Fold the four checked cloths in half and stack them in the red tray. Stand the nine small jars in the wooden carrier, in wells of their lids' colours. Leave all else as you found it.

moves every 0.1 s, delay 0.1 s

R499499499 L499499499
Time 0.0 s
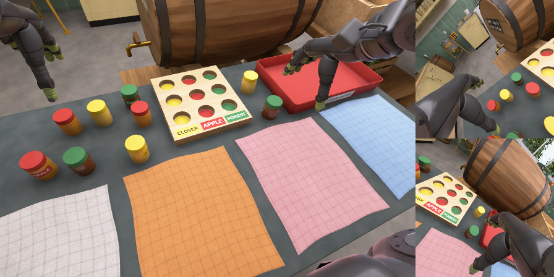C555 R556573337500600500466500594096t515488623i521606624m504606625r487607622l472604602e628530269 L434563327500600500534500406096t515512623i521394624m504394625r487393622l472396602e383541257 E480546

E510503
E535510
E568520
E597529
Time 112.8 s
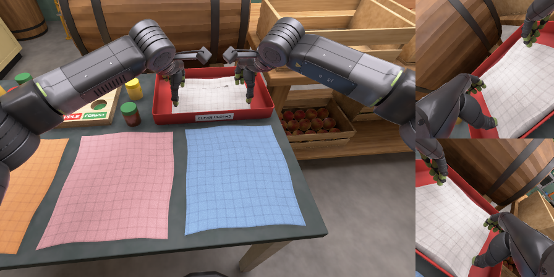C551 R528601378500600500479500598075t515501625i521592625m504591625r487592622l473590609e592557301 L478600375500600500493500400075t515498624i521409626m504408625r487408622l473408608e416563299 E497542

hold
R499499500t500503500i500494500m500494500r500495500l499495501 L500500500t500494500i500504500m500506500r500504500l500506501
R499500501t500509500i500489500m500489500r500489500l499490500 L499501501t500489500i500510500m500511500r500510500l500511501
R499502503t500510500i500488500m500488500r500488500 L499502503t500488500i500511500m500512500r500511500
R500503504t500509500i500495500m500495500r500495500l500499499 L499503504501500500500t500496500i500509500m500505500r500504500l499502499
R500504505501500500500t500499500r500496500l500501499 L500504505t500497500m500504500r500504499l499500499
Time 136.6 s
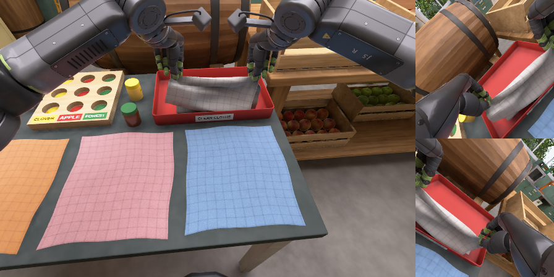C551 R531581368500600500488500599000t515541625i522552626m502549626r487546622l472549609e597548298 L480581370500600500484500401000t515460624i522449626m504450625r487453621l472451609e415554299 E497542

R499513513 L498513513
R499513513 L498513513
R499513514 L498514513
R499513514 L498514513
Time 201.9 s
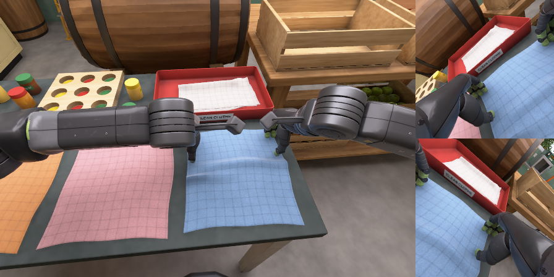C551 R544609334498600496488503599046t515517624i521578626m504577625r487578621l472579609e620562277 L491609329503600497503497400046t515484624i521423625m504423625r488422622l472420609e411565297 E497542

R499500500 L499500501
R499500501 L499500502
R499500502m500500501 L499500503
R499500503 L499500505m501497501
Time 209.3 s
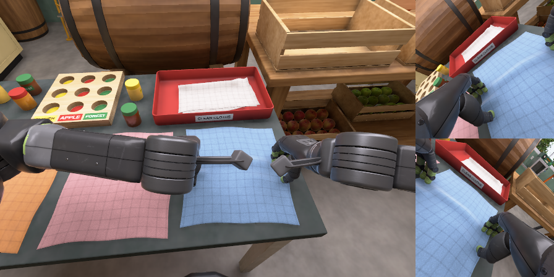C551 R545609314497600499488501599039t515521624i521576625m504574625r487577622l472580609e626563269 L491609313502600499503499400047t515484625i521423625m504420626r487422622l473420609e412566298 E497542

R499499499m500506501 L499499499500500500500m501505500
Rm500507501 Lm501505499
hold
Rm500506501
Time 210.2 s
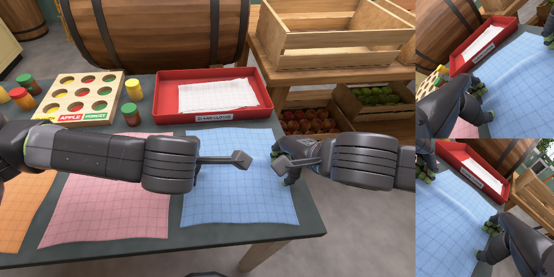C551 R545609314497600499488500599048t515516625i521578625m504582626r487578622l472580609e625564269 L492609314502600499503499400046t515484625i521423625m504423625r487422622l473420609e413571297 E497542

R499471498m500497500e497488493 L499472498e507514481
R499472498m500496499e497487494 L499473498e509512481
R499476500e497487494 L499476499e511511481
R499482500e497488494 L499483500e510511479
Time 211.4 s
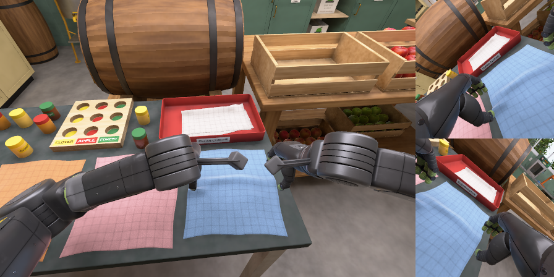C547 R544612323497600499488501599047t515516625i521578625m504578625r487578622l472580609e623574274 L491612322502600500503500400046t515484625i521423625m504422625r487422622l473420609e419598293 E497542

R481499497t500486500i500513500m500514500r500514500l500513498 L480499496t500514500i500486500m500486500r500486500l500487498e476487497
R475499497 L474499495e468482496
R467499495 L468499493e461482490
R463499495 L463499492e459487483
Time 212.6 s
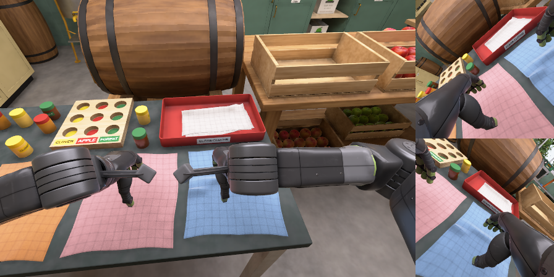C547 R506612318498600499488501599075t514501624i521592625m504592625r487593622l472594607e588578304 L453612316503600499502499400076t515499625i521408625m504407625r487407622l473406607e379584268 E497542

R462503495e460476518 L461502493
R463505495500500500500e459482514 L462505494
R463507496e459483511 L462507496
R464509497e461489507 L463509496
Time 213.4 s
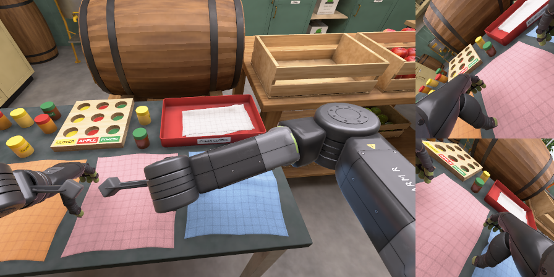C547 R477619316498600499488501599075t514501624i521592625m504592625r487593622l472594607e557569314 L423620312503600499503499400076t515499625i521408625m504407625r487407622l473406607e363564235 E497542

R497514499 L497514499
R499510500 L500511499
R501505500
hold
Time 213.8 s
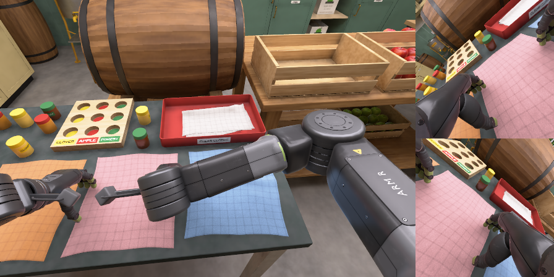C547 R475625316498600499488501599075t514501624i521592625m504592625r487593622l472594607e555571313 L421625312503600499503499400076t515499625i521408625m504407625r487407622l473406607e363565234 E497542

L501499500
hold
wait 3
R502499500 L502499500
hold
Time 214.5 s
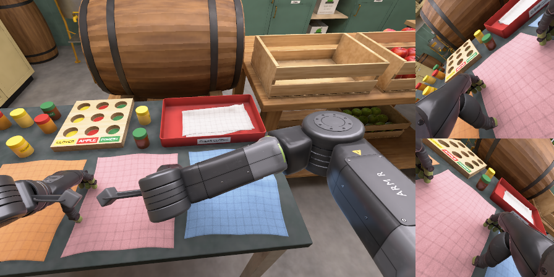C547 R475625316498600499488501599075t514501624i521592625m504592625r487593622l472594607e556571313 L421625312503600499503499400076t515499625i521408625m504407625r487407622l473406607e363565234 E497542

L502498500
L501498500
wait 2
R501500500 L501500500
R501502500 L501502500
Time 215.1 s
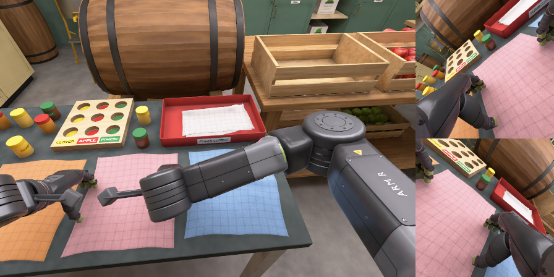C547 R475625316498600499488501599075t514501624i521592625m504592625r487593622l472594607e556571313 L422625312503600499503499400076t515499625i521408625m504407625r487407622l473406607e363565235 E497542

R501503499 L501503499
R501503499 L501503499
R501503499 L501503500
R501502499 L501502500
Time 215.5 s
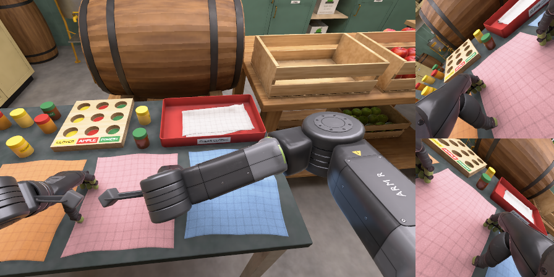C547 R475626316498600499488501599075t514501624i521592625m504592625r487593622l472594607e556572313 L422626312503600499503499400076t515499625i521408625m504407625r487407622l473406607e363566235 E497542

R501501499
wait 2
Lm501500501
Rt501502500i500498500m500497500r500497500l500498501 Lt500498500i500504500m501503501r500502500l500502501
Rt501508500i500495500m500495500r500495500l500496502 Lt500492500i500506500m500505500r500508500l500508502
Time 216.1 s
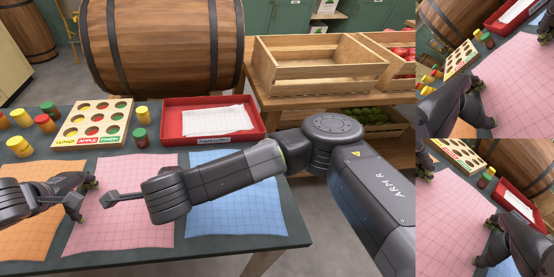C547 R475627316498600499488500599075t515502624i521591625m504593625r487592622l472594608e556572313 L422627312503600500503499400075t515498625i521409625m504408625r487408622l473406607e363566235 E497542

Rt500510500r500495500 Lt500490500i500506500m500505500r500509500l500505502
Rt500504500i500495500m500495500r500495500l500496501 Lt500496500i500506500m500505500r500504500l500504501
Rt500503500i500495500m500495500r500495500l500494500 Lt500497500m500505500r500503500l500503500
Rm500495500r500496500 Lt500498500
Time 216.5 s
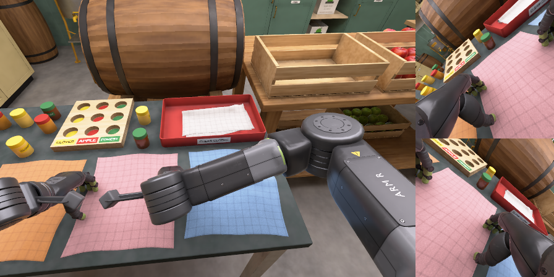C547 R475627316498600499488500599063t515509625i521585625m504589625r487586622l472587609e556572313 L422627312503600500503499400062t515491625i521417625m504411625r487415622l473414610e363566235 E497542

Rt500502500m500495500l500498500 Lm500505500
Rm500495500 Lm500505500
Rm500495500 Lt500495500i500504500m500501500r500505500l500504500
Rt500505500i500497500m500499500r500496500l500496500 Lt500500499i500501500m500502500r500500499l499500500
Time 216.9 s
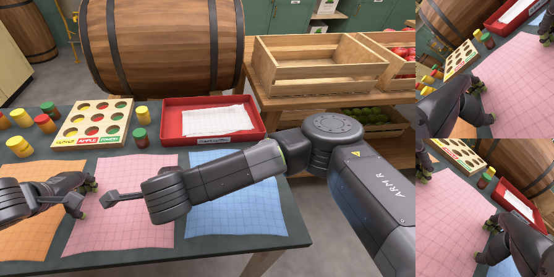C547 R475627316498600499488500599059t515511625i521583625m504587625r487584622l472585609e556572313 L422627312503600499503499400058t515489625i521417625m504415625r487417622l473415609e363566235 E497542

Rt501517498i499491499m500496500 Lt500497500i500502500r500503500l500502500
Rt502526495i499486498m500493499r500496500l500496500 Lt500502500i500498500m500504500r500498500l500498500
Rt501517497m500492500r500495500l500496500
Rt499487502i500507501m500496501r500501500l500502500 Lt500502500m500505500r500498500
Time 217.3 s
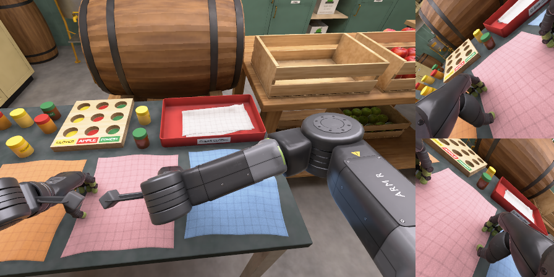C547 R475627316498600499488501599031t516531622i520571624m504583625r487579622l472581609e556572313 L422627312503600499503499400055t515487624i521419625m504415625r487419622l472416609e363566235 E497542

Rt498478503i501513502m500500501r500504500l500505500
Rm500501500r500505500
Rm500501500r500503500 Lm500503500
Rm500501500
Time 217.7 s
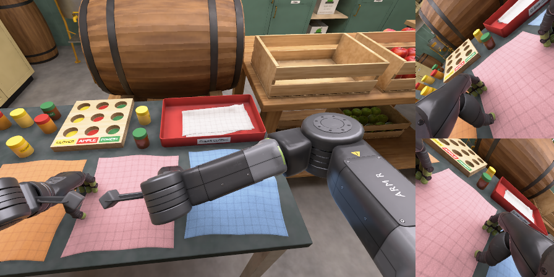C547 R475627316498600499488501599054t515513624i521582626m504582625r487582622l472585609e556572313 L422627312503600499503499400056t515488624i521418625m504418625r487417622l472415609e363566235 E497542

R501499500 L501499500
L501498500
L501497501
L501496502m500501500
R501500500m500501501 L501496504499500501500m500499500
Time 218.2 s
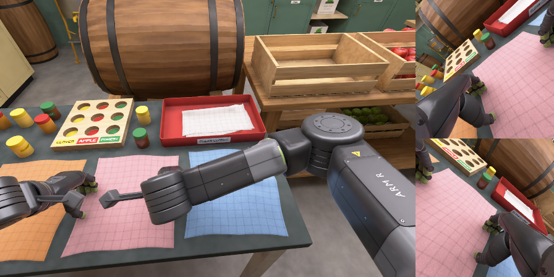C547 R475627316498600499488501599056t515511624i521583626m504582625r487583622l472585609e556572313 L422627313503600499503499400055t515488624i521418625m504420625r487417622l472415609e363566235 E497542

L501498504m500498500
R501500500499500500500 L501500504m500498500
Rm500502500 L500502502
R501501499 L500502501
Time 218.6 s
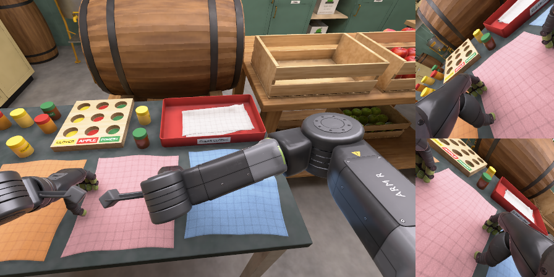C547 R475627316498600499488501599056t515511624i521583626m504582625r487583622l472585609e556572313 L422627314502600498503498400055t515488624i521418625m504418625r487417622l472415609e364567237 E497542

L501502500
Rm500502501 L501501499
L501501498m500499500
R501501499 L501501497
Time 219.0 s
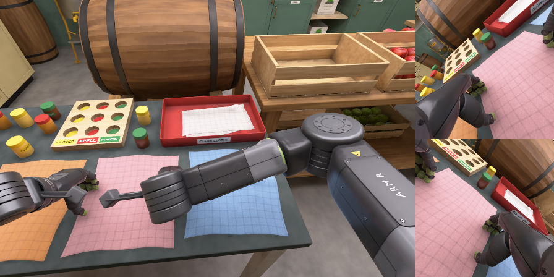C547 R475627316498600499488501599056t515511624i521583626m504582625r487583622l472585609e556572313 L421627314502600499503499400055t515488624i521418625m504418625r487417622l472415609e364568237 E497542

R501501498m500502501 L501501496
R501501497 L501501495
R501501496 L501501494m500501501
R501501496 L501501493
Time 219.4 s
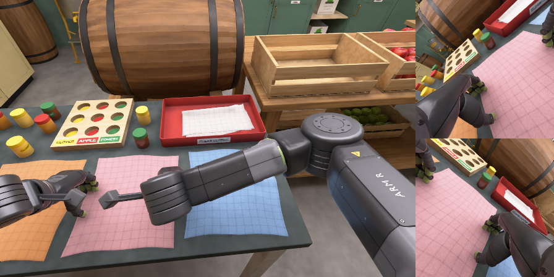C547 R475627315498600499488501599057t515511624i521583626m504584626r487583622l472585609e555572313 L421627313502600499503499400057t515488624i521418625m504414625r487417622l472415609e363567236 E497542

R501501496m499500500 L501501493m500504500
R501501495 L502501493m500506500
Rm500498500 L501501494
R501501496m500496500 L501501495m500507500
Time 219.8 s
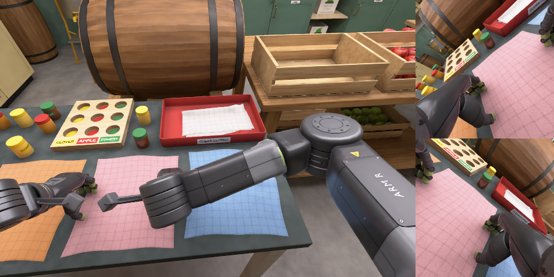C547 R475627314498600499488501599059t515511624i521583626m503587625r487583622l472585609e555572313 L422627311502600499503499400058t515488624i521418625m504414626r487417622l472415609e363566235 E497542

Rm500494500 L501501495m500507499
R501501496 Lm500508499
Rm500493500
Rm501492500
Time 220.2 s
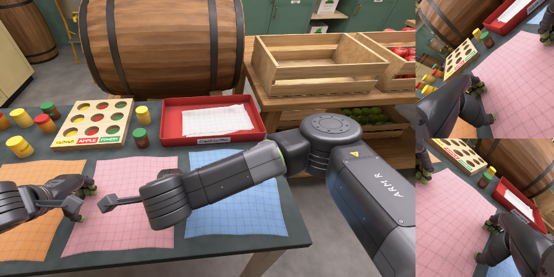C547 R475627314498600499488501599058t515511624i521583626m503586626r487583622l472585609e555572313 L421627310502600499503499400056t515488624i521418625m504418625r487417622l472415609e363565234 E497542

hold
Rm501492499
hold
Rm500494499 Lm500503500
L501499499
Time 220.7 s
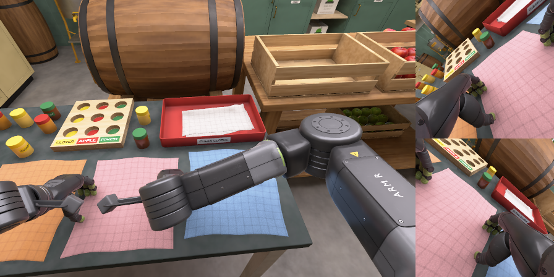C547 R475627314498600499488501599056t515511624i521583626m504581625r487583622l472585609e555572313 L421627310502600499503499400055t515488624i521418625m504419625r487417622l472415609e363565234 E497542

L501498500
R501501499m500497500 L501496501m500502500
L501496503
Ri499499499 L502497504m500498500
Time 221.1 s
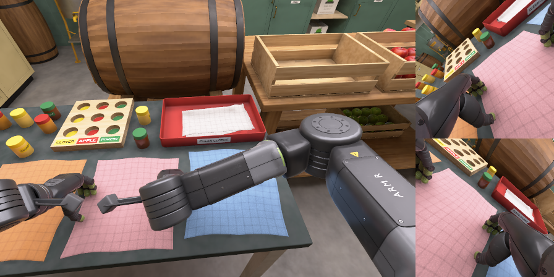C547 R475627314498600499488501599055t515511624i521583626m504581625r487583622l472585609e555572313 L422627311502600498503498400054t515488624i521418625m504421625r487417622l472415609e363565234 E497542

Rm500498500 L502499504m500497500
L502500504
R501500499i500501500m499499500 L501501503
Rm499499501 L501502501
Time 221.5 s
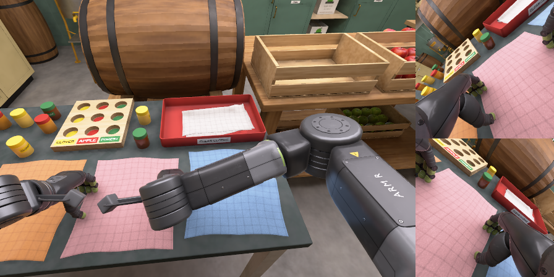C547 R475627314498600499488501599055t515511624i520582625m504580625r487583622l472585609e555572313 L422627313502600498503498400056t515488624i521418625m504418625r487417622l472415609e363567236 E497542

Rm499500501 L501502499
Rm500500501 L501502499
hold
Rm500501500 Lm500499501
R501501500
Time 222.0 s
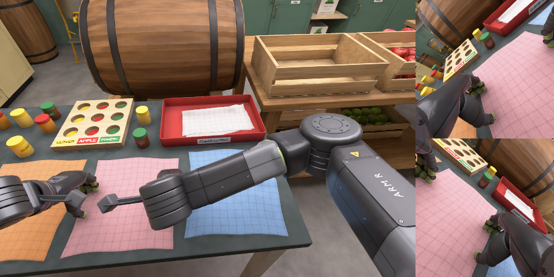C547 R475627314498600499488501599056t515511624i521583625m504581625r487583622l472585609e555572313 L422627313502600499503499400056t515488624i521418625m504418625r487417622l472415609e364567236 E497542

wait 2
Rt500504500i500496500m500496500r500496500l500496500 Lt500496500i500504500m500503500r500504500l500503500
Rt500510500i500490500m500491500r500490500l500491500 Lt500490500i500510500m500509500r500510500l500509500
Rt500512500i500488500m500489500r500488500l500489500 Lt500496500i500505500m500505500r500506500l500506500
Rt501506500i500498500m500498500r500495500l500495500 Lt501491499i500504500r500504500l500505500
Rt500498500i501500500m500499500r500499500 Lt500499500i500502500m500499500r500503500l500501500
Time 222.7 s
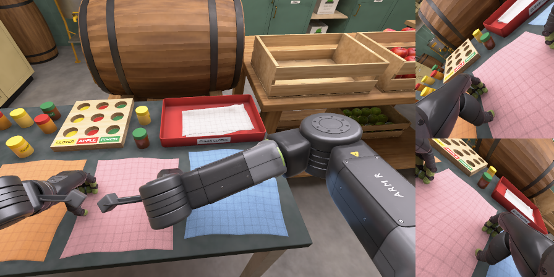C547 R475627314498600499488501599041t515519624i521574625m504577625r487574622l472576609e555572313 L422627313502600499503499400044t515482624i521425625m504421625r487425622l472422609e364567236 E497542

Rt500502500i500498500m500501500r500498500l500498500 Lt500497500i500504500r500505500l500504500
Rt501508499i500495500m500497500r500497500l500497500 Lt500497500i500505500l500504500
Rt502522495i500489498m500493499 Lt500491499m500503500r500501500l500502500
Rt503531490i500484496m500488498r500497500l501497500 Lt502479495i499510498m500508499l500501500
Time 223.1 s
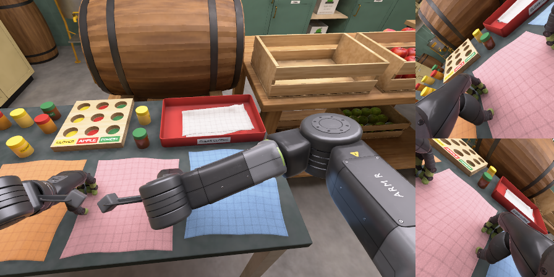C547 R475627314498600499488501599033t515525624i521570625m504577625r487570622l472573609e555572313 L422627313502600499503499400039t515478624i521429625m504420625r488429622l472427609e364567236 E497542

Rt499494501i500502500m500498500r500501500l501500500 Lt503470489i499516495m500512498r500501500l500501500
Ri500507502m500498501r500501500 Lt502476491i499515496m500512498r500503500l500503500
Lt498517505i501493502m500500501r500501500l500501500
Ri500503501 Lm500501502r500499500
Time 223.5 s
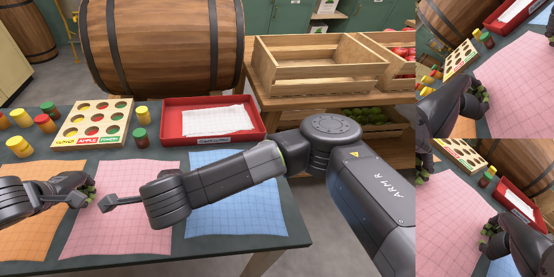C547 R475627314498600498488501599022t516531623i521567624m504571624r487570622l473572609e555572313 L422628313502600499503499400001t517452616i520442622m504429623r488430622l472428609e364567236 E497542

Rm500499501
Li500493501m500501502
R501499500 L501499500500500500500t500504500i500496501
Li500497501
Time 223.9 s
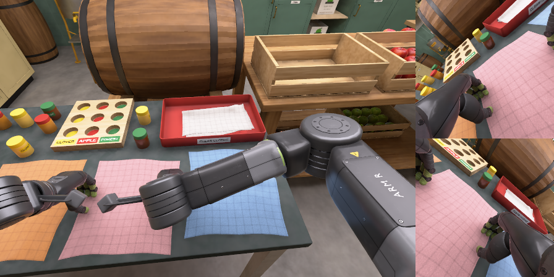C547 R475627314498600499488501599031t515523624i521570625m504570625r487570622l473572609e555572313 L422627313502600499503499400029t515475624i521431625m504430625r487429622l472428609e364567236 E497542

Li500499500
Lt500499500i500501500
Lt500499500
Rm500499500
Lm500499501
R501501500501500500500
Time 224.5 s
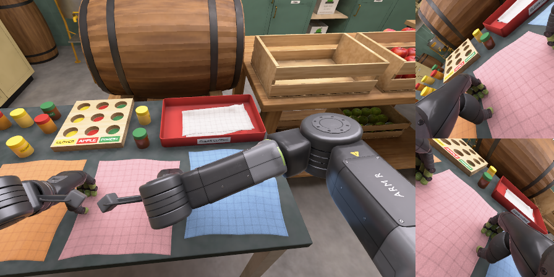C547 R475627314498600498488501599031t515523624i521570625m504570626r487570622l473572609e555572313 L422627313502600499503499400031t515476624i521430626m504431626r487429622l472428609e364567236 E497542

L501501500501500500500
R501501499 L501502500
R501502499501500501500 L501502500501500500500m500498500
L501502500
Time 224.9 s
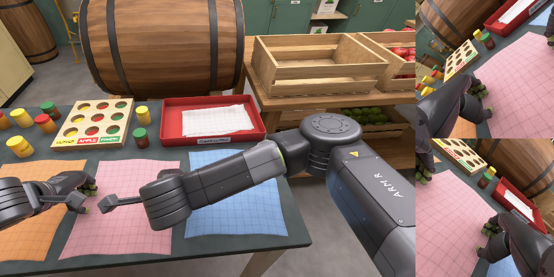C547 R475627314498600500488500599031t515523624i521570625m504569625r487570622l473572609e555572313 L422627313502600500503500400031t515476624i521430626m504431625r487429622l472428609e364567236 E497542

R501502499501500500500 L501503500
R501503499 L501503500501500500500m500497501
R501503499500500500500
hold
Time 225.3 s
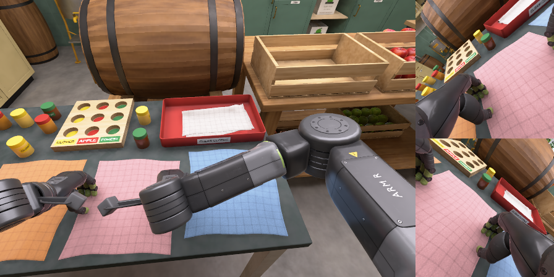C547 R475627314497600502488498599031t515524624i521570625m504570625r487570622l473572609e555572314 L422627313502600501503501400031t515476624i521430626m504431625r487429622l472428609e363567236 E497542

Rt501500501m500500499
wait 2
Rt500502500i500497500m500497500r500496500l500497500 Lt501497500i500504499m500502500r500504500l500503500
Rt500504500i500495500m500496501r500495500l500495500 Lt500496500i500506500m500505500r500505500l500505500
Rt500504500i500495500r500495500 Lr500505500l500505500
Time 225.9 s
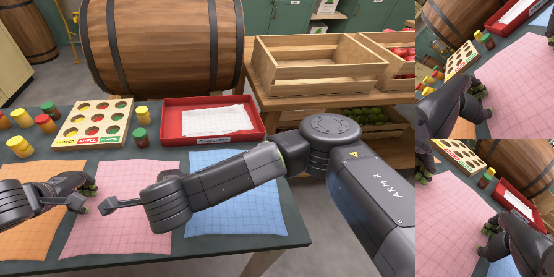C547 R475627314497600501488499599028t515525624i521568625m504568625r487568622l473571609e555572314 L422627313502600501503501400030t515476624i521432625m504431625r487431622l472430609e363567236 E497542

Rt500504500i500496500m500496500r500496500l500496500 Lt500495500i500504500m500505500r500504500l500504500
Rt501507498i500497499m500498499r500495500l500495500 Lt501498500i500501500m500501500r500504500l500504500
Rt502520494i500491497m500494498r500495500l500495500 Lt502485496i500507498m500505498r500505500l500505500
Rt504531489i499486495m500492497l500496500 Lt503472491i499513496m501509497r500504500
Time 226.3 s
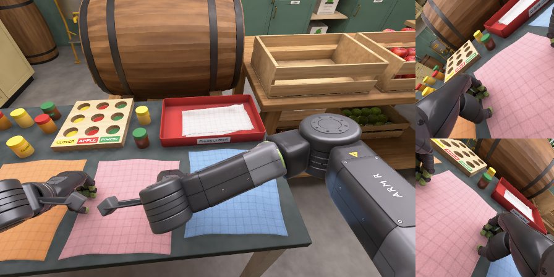C547 R475627314497600501488499599022t515527624i521563625m504565625r487562622l473564609e555572314 L422627313502600502503502400027t514476625i521436625m504432626r487437622l472435609e363567236 E497542

Rt504530488i499487495m500492497 Lt504466487i499516494m501511496
Rt502516493i500491497r500498500l500498500 Lt503478491r500502500l501502500
Rt501509497i500492498m500497500r500498500l500498500 Lt501490496i500508497m500506499r500503500l501502500
Rt500504499i500495499r500498500l500498500 Lt499517506i501490503m499496503r500496500l500496500
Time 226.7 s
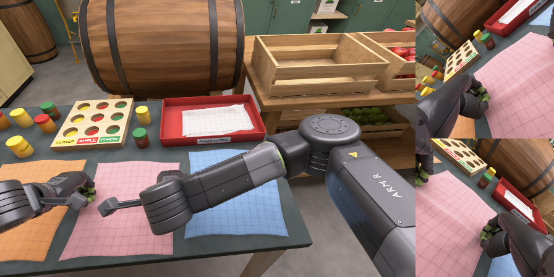C547 R475628314497600501488499599000t517546619i521557623m504559623r487559622l473561609e555573313 L422628313502600502503502400000t516453618i520445623m505442622r488441622l472439610e364567235 E497542

Rt499498502i500497500m500499501r500497500l500497500 Lt499517506i501489503
Rt499495502i500498500r500497500 Li501488503
Rt499494503i500500501m500500501l500498500 Li501488503m500495502
R501500501r500498500l500498500 L501500501t500507502i500491502m500495502
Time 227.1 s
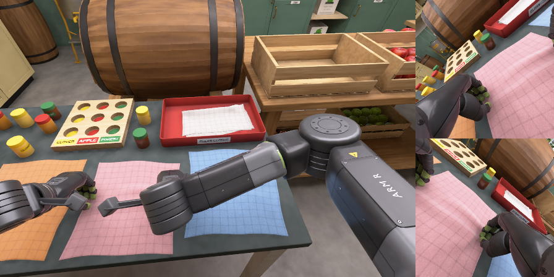C547 R475628314497600501488498599000t517544621i521556624m504559624r487555622l472558609e555573313 L422628313502600502503502400011t515465623i521438625m504439624r487436622l472435610e363567236 E497542

Rt499495502 Lt500508502i500491502m500495502
Rt499496502i500499500m500499501
Rt499497501m500499500r500499500l500499500 Lt500507501
Lt500507502i500496501
